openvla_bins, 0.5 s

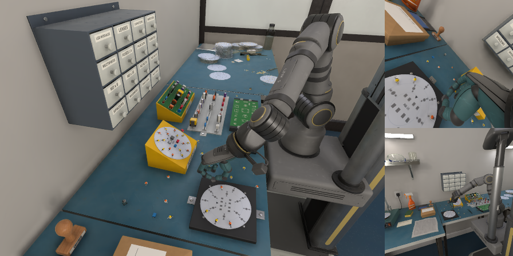R 53 136 564, -2 82 58, -98 -13 16, 3, tips 14 26 90, 15 47 92, 6 36 58. Base. Camera 488, 1 -82 -58

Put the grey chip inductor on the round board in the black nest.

138 148 123 128 132 132 0 128 128 128 128 128 128 128 128 128 128 128 128
